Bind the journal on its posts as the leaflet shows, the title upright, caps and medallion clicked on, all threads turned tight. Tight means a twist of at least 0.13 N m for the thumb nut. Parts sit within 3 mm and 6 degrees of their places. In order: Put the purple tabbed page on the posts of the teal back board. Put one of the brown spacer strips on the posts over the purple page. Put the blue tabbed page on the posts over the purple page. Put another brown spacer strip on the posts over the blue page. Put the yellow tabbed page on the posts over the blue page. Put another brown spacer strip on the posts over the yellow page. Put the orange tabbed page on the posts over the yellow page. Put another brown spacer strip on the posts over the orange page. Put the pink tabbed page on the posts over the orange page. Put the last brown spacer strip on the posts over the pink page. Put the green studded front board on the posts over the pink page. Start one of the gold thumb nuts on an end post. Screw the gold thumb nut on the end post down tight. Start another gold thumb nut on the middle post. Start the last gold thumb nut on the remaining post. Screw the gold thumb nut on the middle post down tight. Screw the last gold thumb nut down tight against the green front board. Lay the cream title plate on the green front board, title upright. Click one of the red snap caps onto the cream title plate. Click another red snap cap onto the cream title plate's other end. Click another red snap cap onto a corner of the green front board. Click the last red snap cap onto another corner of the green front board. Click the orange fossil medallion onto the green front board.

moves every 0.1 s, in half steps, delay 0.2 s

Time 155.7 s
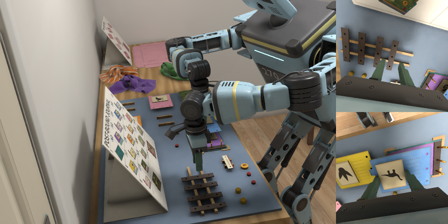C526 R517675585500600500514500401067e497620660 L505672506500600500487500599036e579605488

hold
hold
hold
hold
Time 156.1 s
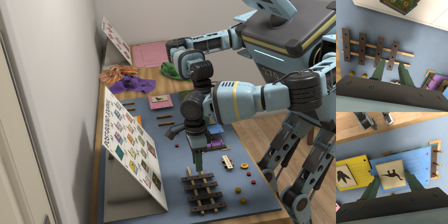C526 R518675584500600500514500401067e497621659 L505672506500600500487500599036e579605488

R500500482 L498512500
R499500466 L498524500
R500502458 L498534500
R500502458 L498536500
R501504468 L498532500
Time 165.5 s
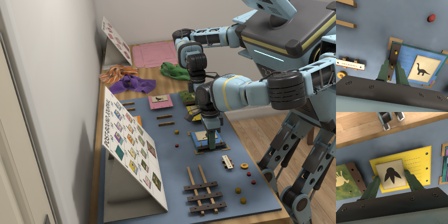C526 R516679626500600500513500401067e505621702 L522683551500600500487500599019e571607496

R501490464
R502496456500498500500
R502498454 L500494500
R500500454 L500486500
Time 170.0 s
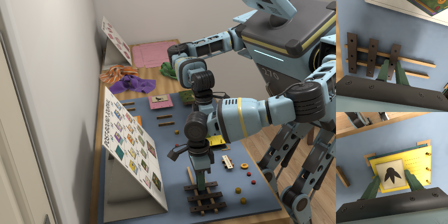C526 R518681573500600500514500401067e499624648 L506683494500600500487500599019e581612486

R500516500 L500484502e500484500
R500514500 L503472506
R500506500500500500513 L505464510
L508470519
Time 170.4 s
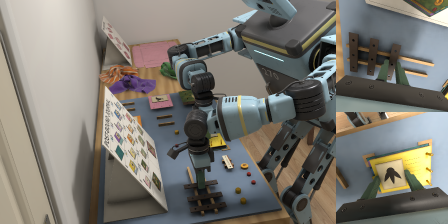C526 R518683573500600500514500401067e499625648 L506680495500600500487500599019e581609486

L509480529
R500492500 L514490541
R500482502 L518498549
R492466505 L518500551
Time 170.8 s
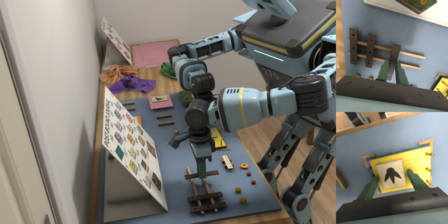C526 R518683573500600500514500401080e499625648 L508675501500600500487500599019e583606485

R481456510 L518500551
R463462517 L516500551
R448474527e493480533 L517500553
R429486536e492482545 L519500553
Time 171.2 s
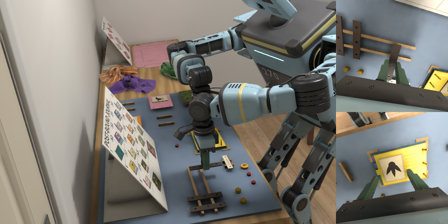C526 R515676575500600500514500401080e498622650 L512675511500600500487500599019e583606484

R415492543 L519500553
R410496546 L519502553
R408496546 L516500551
R408496546 L518500551
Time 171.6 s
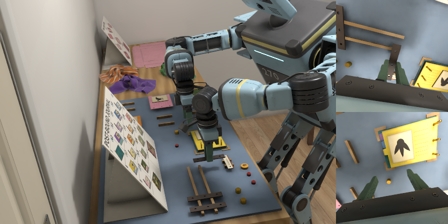C526 R496673584500600500514500401080e496619662 L517675524500600500487500599019e582605485

R410496546 L518498551e491490509
R410496546 L516500547e489488511
R410496546 L513500539
R409496544 L513502531
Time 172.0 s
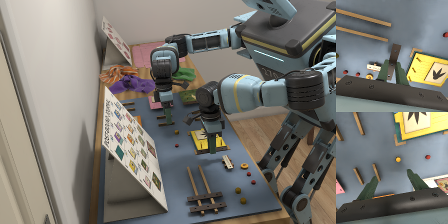C526 R476672595501600500514500401080e496618669 L521675534500600500487500599019e580603487

R410498546 L510502523
R410496546 L505500516
R409494544e499486492 L503498510
R417496539498502502500
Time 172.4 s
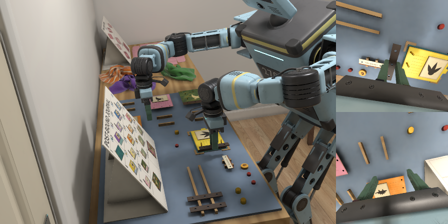C526 R456671605501600500514500401080e496617670 L523675540500600500487500599019e578603489

R429496536 L500500500
R444496529
R458498520
R473500512
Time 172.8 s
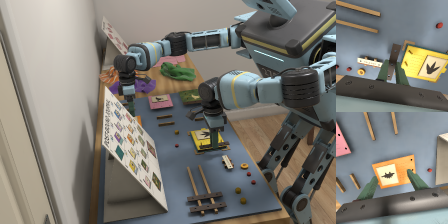C526 R440670613501600500513499401080e496615666 L523675540500600500487500599019e578603489

R485500507
R492500503
hold
hold
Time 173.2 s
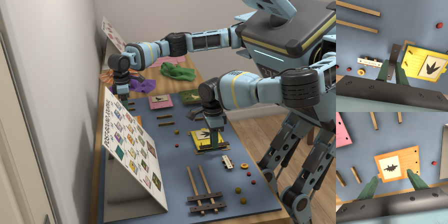C526 R436670615500600500513500401080e496615664 L523675540500600500487500599019e578603489

hold
hold
R502514502 L497500516
R502528504 L495500533
R503540506 L494502543
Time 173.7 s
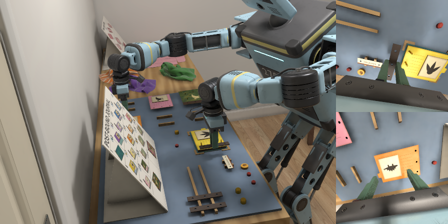C526 R436670615500600500513500401080e496615664 L523675541500600500487500599019e578603489

R503544506 L493502541
R502540502 L495504533
R500532500500498500500 L498504522
R500522500 L499504512
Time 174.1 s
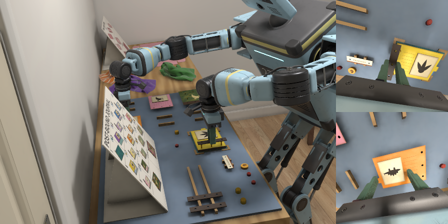C526 R437679616500600500513500401080e496619665 L522675549500600500487500599019e574603493

R500514500 L500506504
R500508500 L500506502
R502504500500500500478 L500508500
L500510500
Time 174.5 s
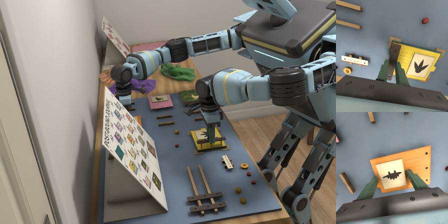C526 R437684616500600500514500401080e497622665 L522677551500600500487500599019e572604495

R500502500 L500514500
L500514500
L498512500
hold
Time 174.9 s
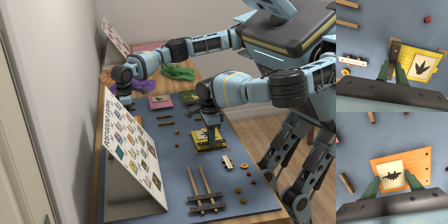C526 R437684616500600500514500401067e497622665 L522679552500600500487500599019e571606495

L500502500
hold
hold
R500494500 L500508500
R500486500 L500516500
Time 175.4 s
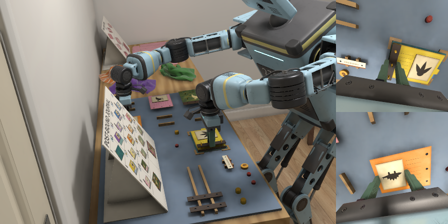C526 R437684616500600500514500401067e497622665 L522680552500600500487500599019e571606495

R506472497 L500514500
R515462493e497476512 L500506500500498500513
R529466489
R541478486
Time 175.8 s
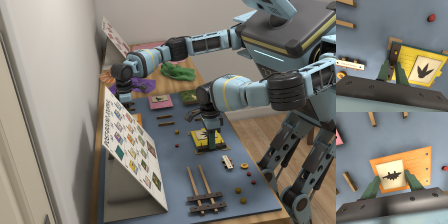C526 R438680615500600500514500401067e496621666 L521683552500600500487500599020e571608496

R556492479 L500496500
R566496474 L500488500
R572500472 L500476500
R572500472 L500468498e504478498
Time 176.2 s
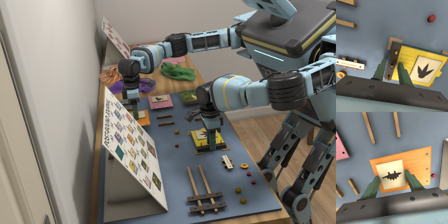C526 R448676611500600500514500401067e497618671 L521682552500600500486500599032e571607496

R574500472502500498500e501498510 L499464490e510474497
R572500474 L496466478500500500504
R572498472 L492474458
R574504474 L491486439
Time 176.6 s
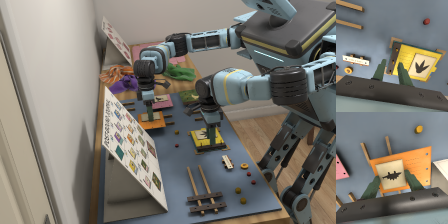C526 R466675604500600500514500401067e497618675 L521674549500600500486500599034e573602494

R572500472 L485492419
R572500472 L484498403
R572500472 L483500395
R572500472e498498482 L483500393
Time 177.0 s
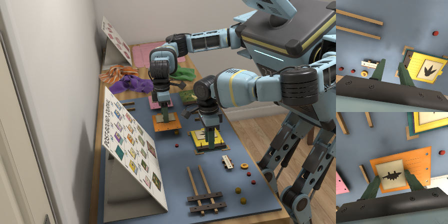C526 R482675598500600500514500401067e497620674 L518672532500600500486500599036e580603488

R572500472500498500500 L483500395
R572500472 L483500395
R572500474 L483500395
R570500474 L483500397
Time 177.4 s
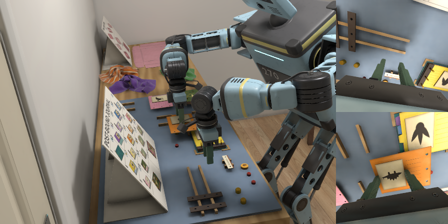C526 R498675592500600500515500401067e497620669 L514672509500600500486500599036e586604483

R564500474 L484500407
R556500477 L487500419e494498503
R545500482 L489500437e494498504
R535500487 L492498451
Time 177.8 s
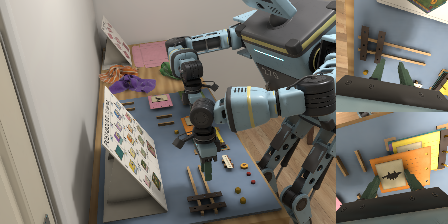C526 R512675587500600500515500401067e497621662 L510672489500600501486500599036e586606482

R523500492 L495500468
R514502497 L496502482
hold
R500500500
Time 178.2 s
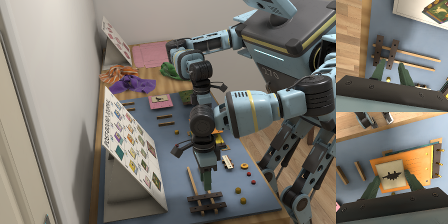C526 R518675585500600500515500401067e497622659 L509672481500600500486500599036e586607483

hold
hold
hold
R500500482 L498510500500502500500
R501500466 L496522500
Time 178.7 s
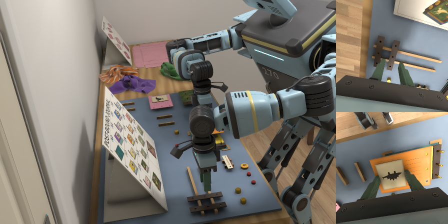C526 R518675585500600500515500401067e497622659 L509672481500600500486500599036e585607483

R502500458 L496532500500502500500
R500502458e505494459 L496536500500502500500
R501504468 L496532500
R500504478 L498526500
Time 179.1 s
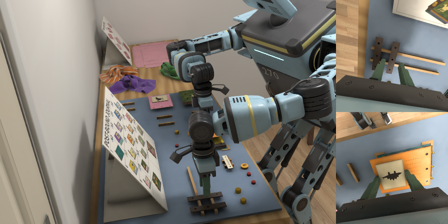C526 R518676576500600500515500401067e498621651 L508678481500600500488500599036e584610484

R499504488 L500516500
R500504496 L500512500
R500506498 L500506500
R500508500 L500504502500500500474
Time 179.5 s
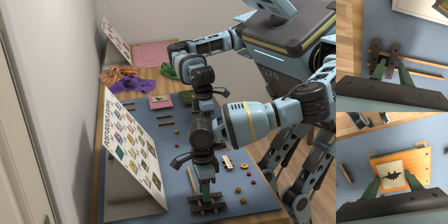C526 R518677573500600500515500401067e498621648 L508682481500600500488500599036e583612484

R500510500
R500512500 L500500500
R502514500
R502512500
